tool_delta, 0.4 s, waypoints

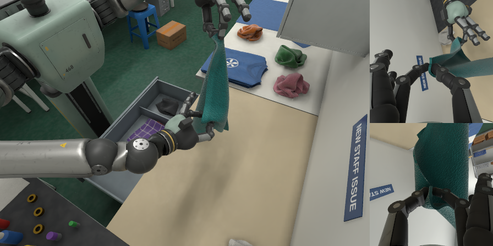R 45 459 343, 68 34 65, -62 -20 75, 0, tips 0 -11 143, 23 89 140, 0 7 143, -23 82 144. L 67 256 443, 16 57 -80, -35 80 50, 0, tips 0 8 146, 23 -77 145, 0 -9 148, -23 -77 145. Base. Camera 1592, -4 81 59, 100 4 0

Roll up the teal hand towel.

R484495475509515487499t500519490i500500499m500473484r500500500 L483500494500500484500t500475485m500540473r500499500 B500500500
